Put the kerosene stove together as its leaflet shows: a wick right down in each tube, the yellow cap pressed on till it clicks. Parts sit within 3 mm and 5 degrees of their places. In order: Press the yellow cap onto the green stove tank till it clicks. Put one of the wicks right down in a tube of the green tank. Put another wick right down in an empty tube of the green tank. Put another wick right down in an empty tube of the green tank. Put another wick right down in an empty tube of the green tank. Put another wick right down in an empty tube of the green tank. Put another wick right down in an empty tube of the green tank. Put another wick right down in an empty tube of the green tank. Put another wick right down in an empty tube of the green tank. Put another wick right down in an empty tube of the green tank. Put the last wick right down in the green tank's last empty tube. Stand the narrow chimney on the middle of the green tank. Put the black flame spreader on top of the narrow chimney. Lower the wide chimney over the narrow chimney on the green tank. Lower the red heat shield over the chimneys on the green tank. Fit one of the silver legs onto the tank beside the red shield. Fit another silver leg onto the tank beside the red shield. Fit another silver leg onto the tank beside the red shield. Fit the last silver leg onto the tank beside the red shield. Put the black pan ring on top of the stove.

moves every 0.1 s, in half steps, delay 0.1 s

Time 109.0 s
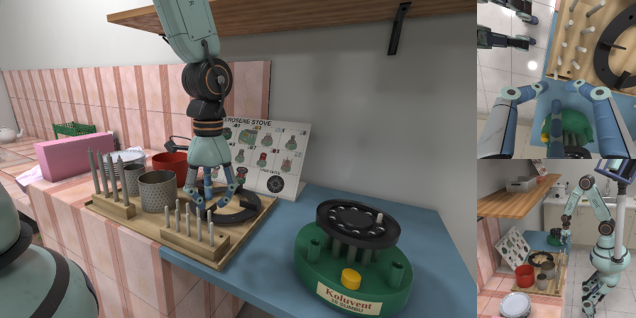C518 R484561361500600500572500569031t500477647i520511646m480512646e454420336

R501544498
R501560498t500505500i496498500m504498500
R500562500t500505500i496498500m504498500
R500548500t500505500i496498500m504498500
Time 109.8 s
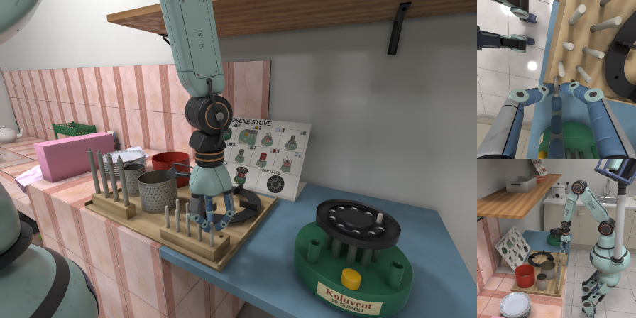C518 R484577360500600500572500569012t500488647i513507646m487507647e464430346

Rt500503499i497498498m504498498
Rt500506497i493496496m507496496
Rt500509495i490494493m511494493
Rt500508496i490495494m510495494
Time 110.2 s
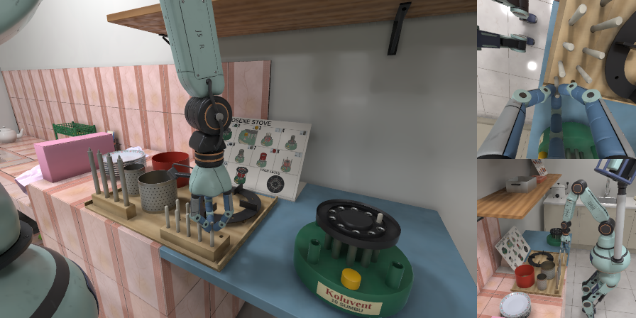C518 R484577360500600500572500569005t500491646i510505646m490505646e464430346

hold
R500498500i491495495
R500486500
R500470500
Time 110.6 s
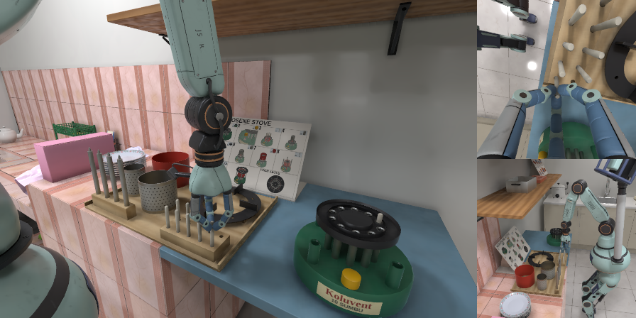C518 R484576360500600500572500569004t500491646i509505645m491505646e464430346

R500446500
R504428498
R524428497
R547438495
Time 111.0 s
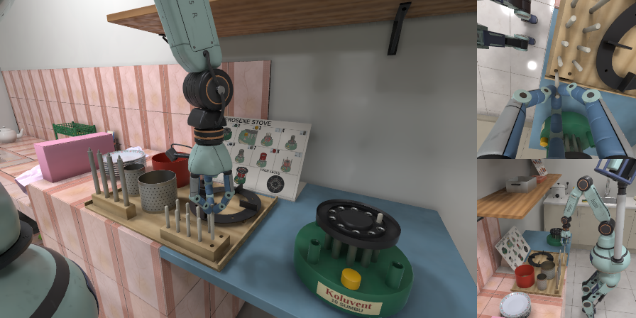C518 R485563360500600500572500570004t500491646i509505645m491505646e457422339

R571448494
R588452493
R594456492
R594458492
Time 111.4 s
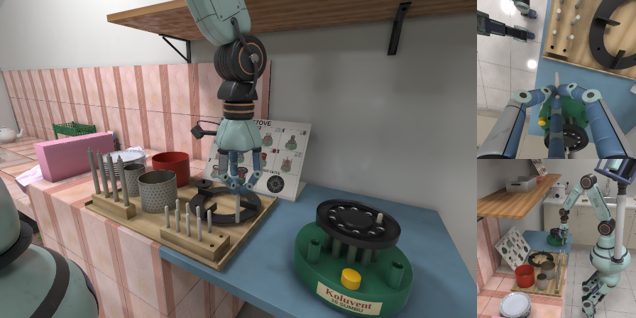C518 R502552359500600500572500569004t500491646i509505645m491505646e456419332

R591460493
R587464495
R582474499
R579484500
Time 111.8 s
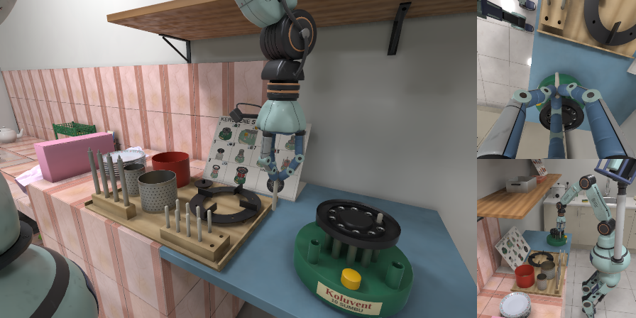C518 R522543358499600500572500569004t500491646i509505645m491505646e462421330

R587488500
R597486499
R603484496
R603484496
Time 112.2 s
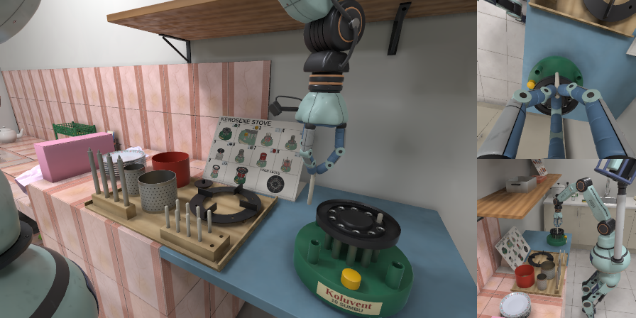C518 R542540358499600500572501569004t500491646i509505645m491505646e472428331

R602484498
R599484496
R584486496
R569490497
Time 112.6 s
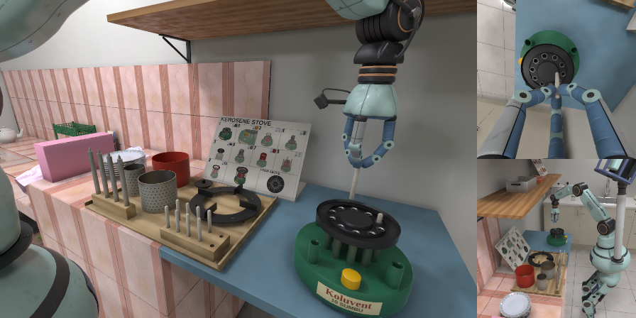C518 R564536357499600500572501569004t500491646i509505645m491505646e486439331

R542496499
R520502499
R507506500
R502506501
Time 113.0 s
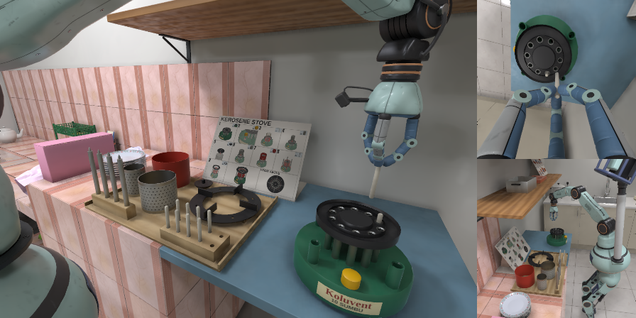C518 R572536357499600500572500569004t500491646i509505645m491505646e492447331

hold
R500502500
hold
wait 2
R497520498
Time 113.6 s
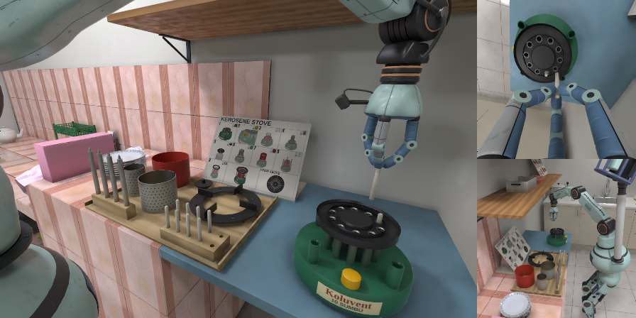C518 R572537357500600500572500569004t500491646i509505645m491505646e493448331

R494538494
R496542495
R498540499
R499546502
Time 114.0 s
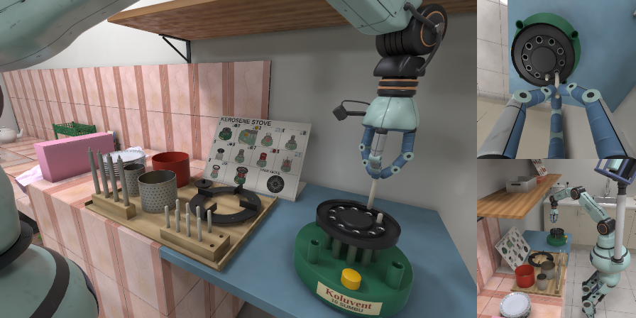C518 R571543356500600500572500569004t500491646i509505645m491505646e493449332

R500556500
R500562500
R502562501
R502550501
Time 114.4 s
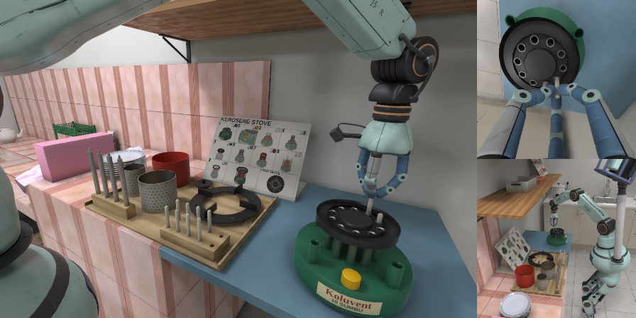C518 R571555356500600500572500569004t500491646i509505645m491505646e496454333

R500536500
R500516500i491496496m508495495
hold
hold
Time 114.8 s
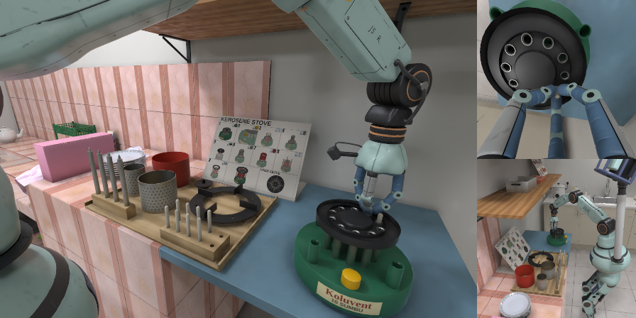C518 R571563356500600500572500569004t500491646i510505646m491505646e498458333

Rt500506497i493497496m506496496
Rt500502499i498499499m502499499
Rt500499500i501500500m499501500
Rt500497500i503501500m498501500
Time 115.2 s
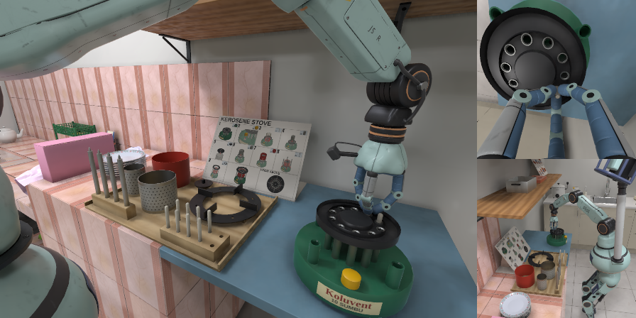C518 R571563356500600500572500569005t500491646i510506646m490505646e498457333

Rt500495500i504502500m496502500
R500500500t500486500i511506500m489506500
Rt500489501i508505501m490506501
Rt500490501m494504501
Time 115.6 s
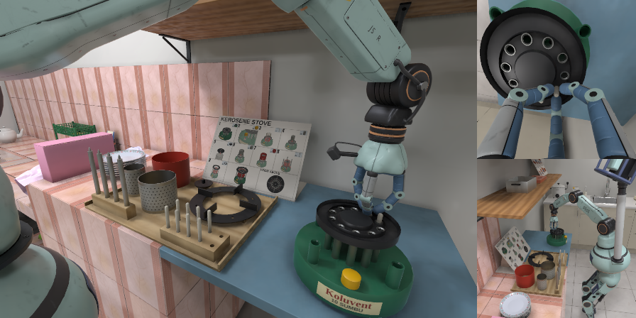C518 R571563356500600500572500569015t500486645i514508646m486508646e498457333

Rt500494501
Rt500494501
R500500500
R500488500
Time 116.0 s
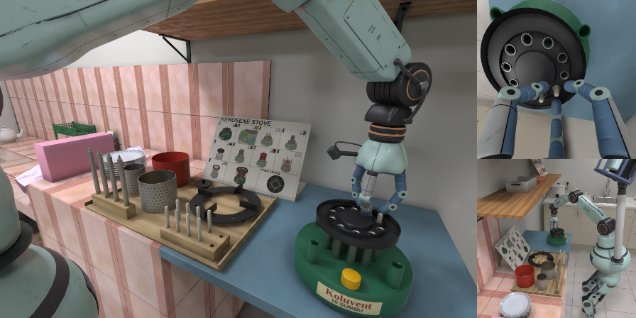C518 R571563356500600500572500569030t500477646i520511647m480512647e498457333

R500474500
R494466501t500502500
R487464501t500503500
R469468503
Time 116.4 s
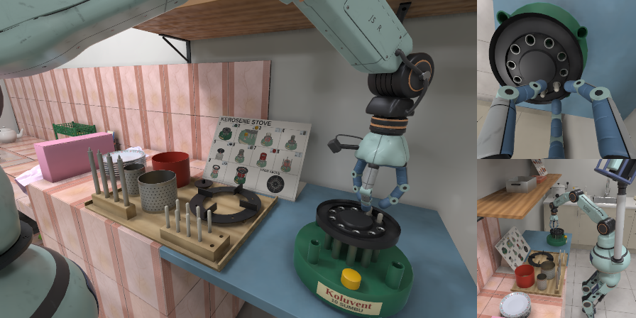C518 R571558356500600500572500569032t500474647i520511647m480512647e497455333

R447470508
R424474514
R407476518
R400482520
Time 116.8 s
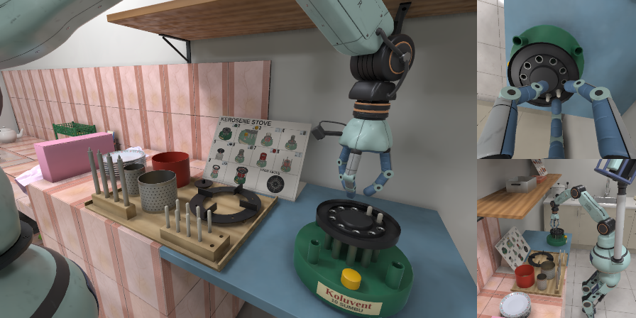C518 R560552358500600500572500569030t500477647i520512647m480512647e488443333

R399488522
R400494525
R401500526
R400504525
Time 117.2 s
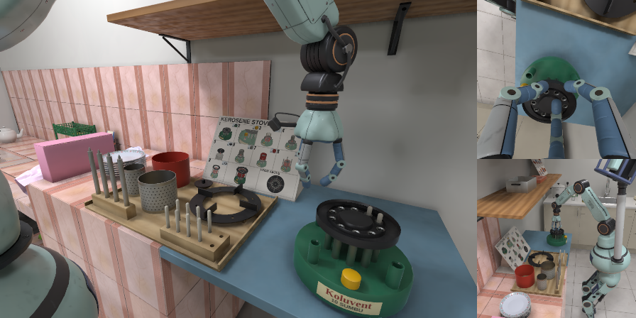C518 R537549363501600500572499569030t500477647i520512647m480512647e475431334

R397506525
R400510525
R399512522
R400514520
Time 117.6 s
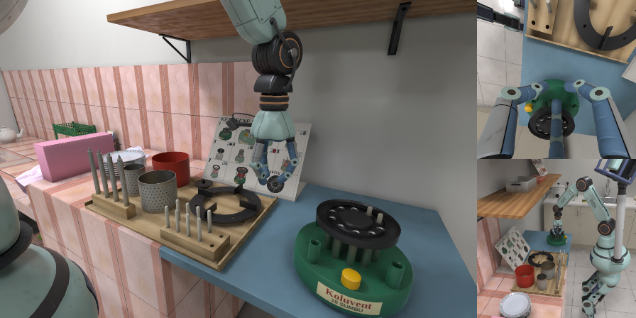C518 R515550368501600500572500569030t500477647i520512647m480512647e463424336

R401516519
R402518517
R409520514
R430520511
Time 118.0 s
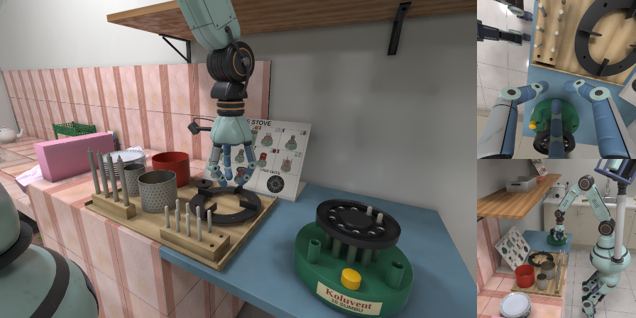C518 R493553372501600500572500569030t500477647i520512647m480512647e454420337

R454520508
R478524505
R493526500
R500520500
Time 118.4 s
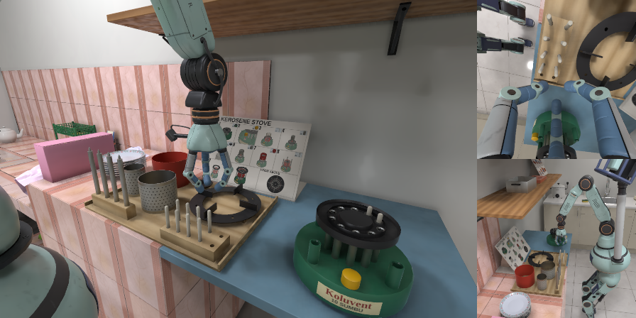C518 R481558374500600500572500569030t500477647i520512647m480512647e451421340

R502510501
hold
hold
hold
R500522500t500505500i495497500m504497500
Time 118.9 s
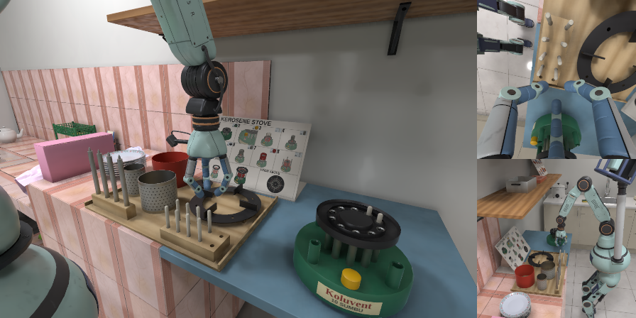C518 R481561374500600500572500569030t500477647i520512647m480512647e452422342

R500546500
R500560500t500505500i495497500m505497500
R500562500t500505500i495497500m505498500
R500548500t500505500i495497500m505498500
